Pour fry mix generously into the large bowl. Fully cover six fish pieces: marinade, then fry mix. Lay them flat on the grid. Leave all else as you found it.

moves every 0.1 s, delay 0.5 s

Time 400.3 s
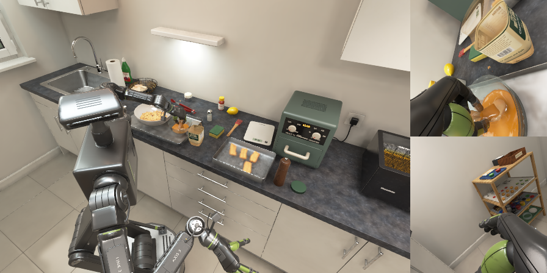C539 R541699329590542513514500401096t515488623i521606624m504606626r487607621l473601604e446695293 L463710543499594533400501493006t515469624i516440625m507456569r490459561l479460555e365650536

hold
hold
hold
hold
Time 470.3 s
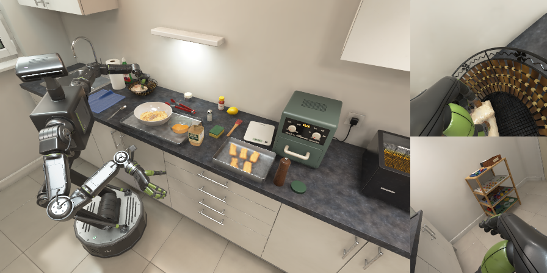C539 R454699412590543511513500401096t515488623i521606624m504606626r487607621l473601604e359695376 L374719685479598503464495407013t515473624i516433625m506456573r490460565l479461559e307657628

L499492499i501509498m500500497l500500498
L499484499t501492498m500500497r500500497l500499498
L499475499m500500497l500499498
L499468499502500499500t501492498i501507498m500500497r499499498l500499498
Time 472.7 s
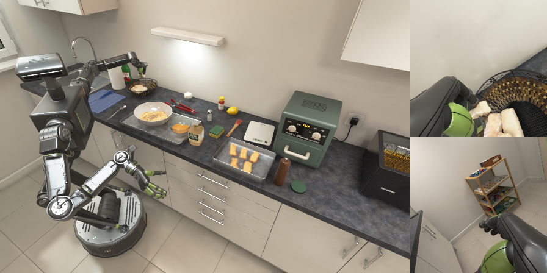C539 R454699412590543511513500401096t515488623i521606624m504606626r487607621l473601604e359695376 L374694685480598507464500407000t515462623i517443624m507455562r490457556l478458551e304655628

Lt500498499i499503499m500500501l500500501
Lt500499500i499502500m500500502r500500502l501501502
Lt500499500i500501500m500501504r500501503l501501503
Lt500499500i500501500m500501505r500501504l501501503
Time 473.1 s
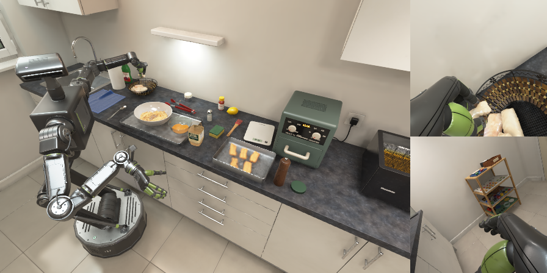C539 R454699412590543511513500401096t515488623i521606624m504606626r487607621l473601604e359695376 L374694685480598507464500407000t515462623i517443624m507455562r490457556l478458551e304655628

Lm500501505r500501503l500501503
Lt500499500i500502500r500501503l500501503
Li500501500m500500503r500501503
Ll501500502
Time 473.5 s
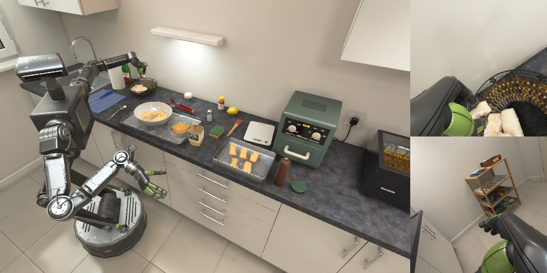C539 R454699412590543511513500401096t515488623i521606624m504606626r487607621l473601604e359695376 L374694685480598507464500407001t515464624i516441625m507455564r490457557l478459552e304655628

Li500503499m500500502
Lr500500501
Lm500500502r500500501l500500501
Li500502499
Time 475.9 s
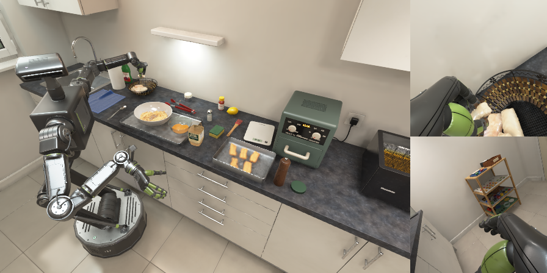C539 R454699412590543511513500401096t515488623i521606624m504606626r487607621l473601604e359695376 L374694685480598507464500407003t515467625i516440625m507457573r490459564l479460558e304655628

hold
hold
hold
hold
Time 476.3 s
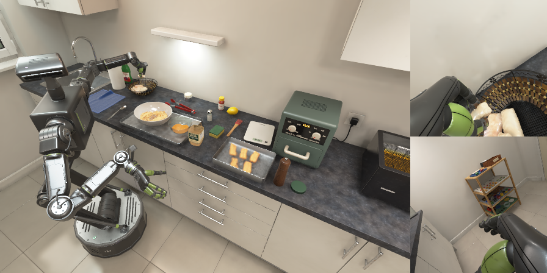C539 R454699412590543511513500401096t515488623i521606624m504606626r487607621l473601604e359695376 L374694685480598507464500407003t515467625i516440625m507457573r490459564l479460558e304655628

hold
hold
hold
hold
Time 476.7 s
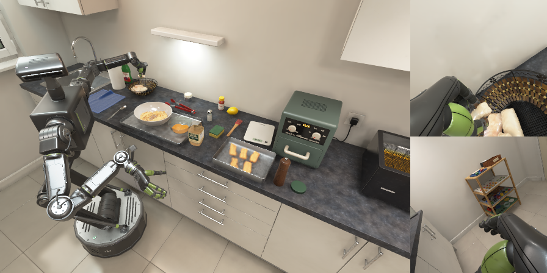C539 R454699412590543511513500401096t515488623i521606624m504606626r487607621l473601604e359695376 L374694685480598507464500407003t515467625i516440625m507457573r490459564l479460558e304655628

hold
hold
hold
hold
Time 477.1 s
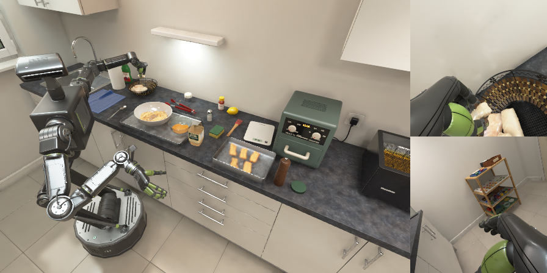C539 R454699412590543511513500401096t515488623i521606624m504606626r487607621l473601604e359695376 L374694685480598507464500407003t515467625i516440625m507457573r490459564l479460558e304655628

hold
hold
hold
hold
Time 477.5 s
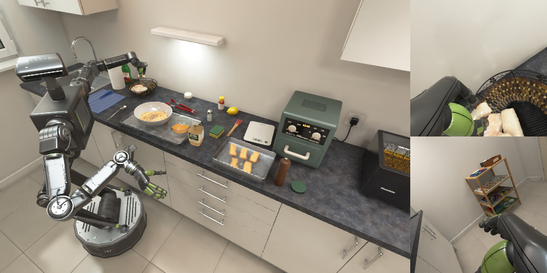C539 R454699412590543511513500401096t515488623i521606624m504606626r487607621l473601604e359695376 L374694685480598507464500407003t515467625i516440625m507457573r490459564l479460558e304655628

hold
hold
hold
hold
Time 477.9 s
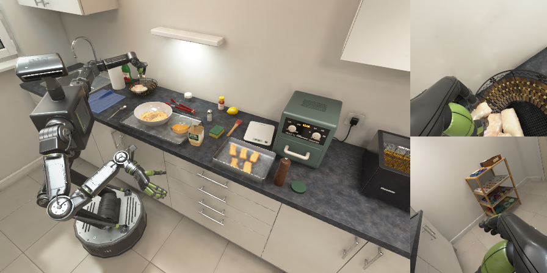C539 R454699412590543511513500401096t515488623i521606624m504606626r487607621l473601604e359695376 L374694685480598507464500407003t515467625i516440625m507457573r490459564l479460558e304655628

hold
hold
hold
hold
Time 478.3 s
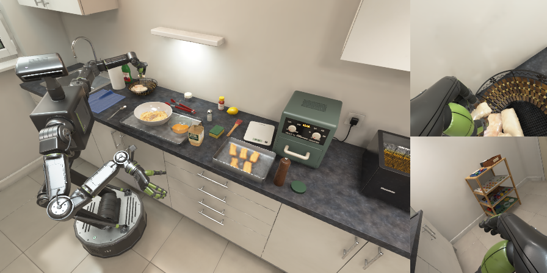C539 R454699412590543511513500401096t515488623i521606624m504606626r487607621l473601604e359695376 L374694685480598507464500407003t515467625i516440625m507457573r490459564l479460558e304655628

L500498486500507500500
L502498472500515500500
L502498459501522500500e472499494
Re500502500 L502498450501527500500e469501492
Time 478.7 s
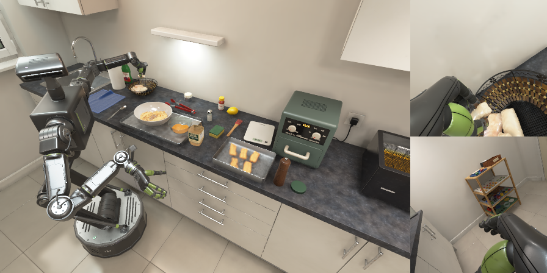C539 R454699412590543511513500401096t515488623i521606624m504606626r487607621l473601604e359695376 L374694685480598507464500407003t515467625i516440625m507457573r490459564l479460558e304655628

L503498446500530500500
L504497446499530499500
L504498446499530500500
L504498447500530500500
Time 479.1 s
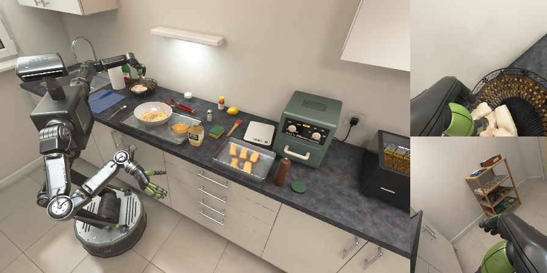C539 R454699412590543511513500401096t515488623i521606624m504606626r487607621l473601604e359695376 L374694678482598511450500413003t515467625i516440625m507457573r490459564l479460558e300654627

L504498447500530500500e485503494
L503498449500530500500
L503498457499525500500
L502499468499518500500
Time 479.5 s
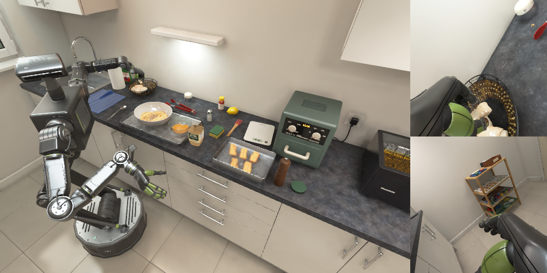C539 R454699412590542511513500401096t515488623i521606624m504606626r487607621l473601604e359696376 L376694655488598518418500443003t515467625i516440625m507457573r490459564l479460558e287654623

L502498482499510499500
hold
L500499500500501500500
hold
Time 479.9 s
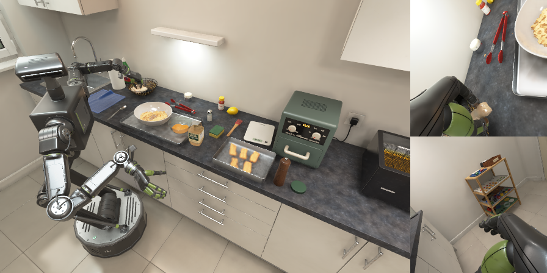C539 R454699412590542511513500401096t515488623i521606624m504606626r487607621l473601604e359695376 L377694632496598522401500485003t515467625i516440625m507457573r490459564l479460558e281654621

hold
hold
B501499500
B504494500
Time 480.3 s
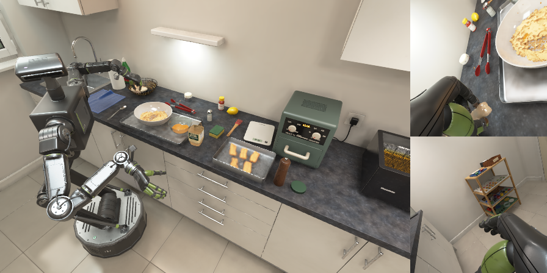C539 R454699412590542511513500401096t515488623i521606624m504606626r487607621l473601604e359695376 L378693626500598521400500497003t515467625i516440625m507457573r490459564l479460558e279654620

B509487500
B514479500
B518472500
B522466499
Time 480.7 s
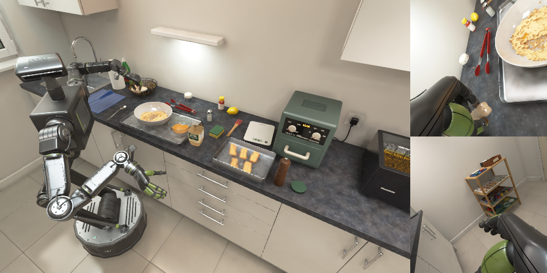C539 R454699412590542511513500401096t515488623i521606624m504606626r487607621l473601604e359695376 L378693626500598521400500498003t515467625i516440625m507457573r490459564l479460558e279654620

B527460499
B530455499
B532451500
B535448500
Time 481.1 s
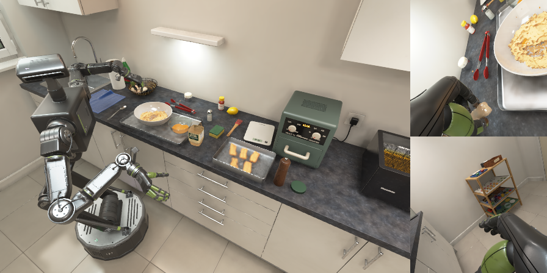C539 R459698406590542511513500401096t515488623i521606624m504606626r487607621l473601604e363695372 L383694621500598521400500498003t515467625i516440625m507457573r490459564l479460558e284654615

B537445499
B537444499
B537443499
B538444500
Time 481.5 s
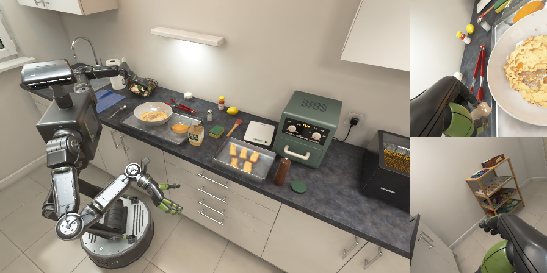C539 R475699390590542511512500401096t515488623i521606624m504606626r487607621l473601604e377695357 L399693604500598521400500498003t515467625i516440625m507457573r490459564l479460558e298654601

B537445499
B535447499
B533450499
B531454500
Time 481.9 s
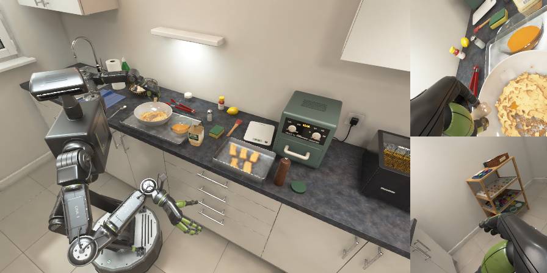C539 R495699368590543511512500401096t515488623i521606624m504606626r487607621l473601604e397695336 L420693583500598521400500498003t515467625i516440625m507457573r490459564l479460558e319654580

B527459500
B523464500
B520470499
B516477499
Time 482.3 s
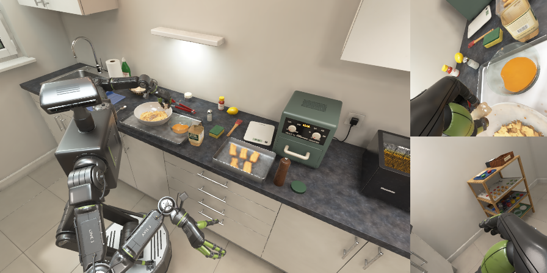C539 R515699346590543511512500401096t515488623i521606624m504606626r487607621l473601604e417695315 L441693561499598521400500498003t515467625i516440625m507457573r490459564l479460558e339654559

B511484500
B505492500
hold
hold
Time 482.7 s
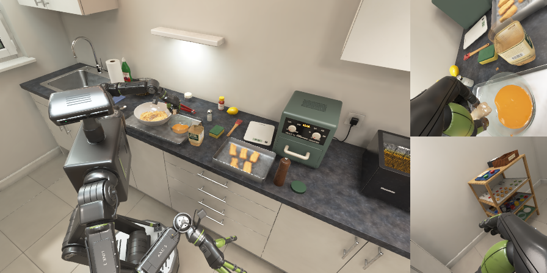C539 R530699331590543511512500401096t515488623i521606624m504606626r487607621l473601604e432695298 L455693546499598521400500498003t515467625i516440625m507457573r490459564l479460558e355654542

hold
hold
hold
hold
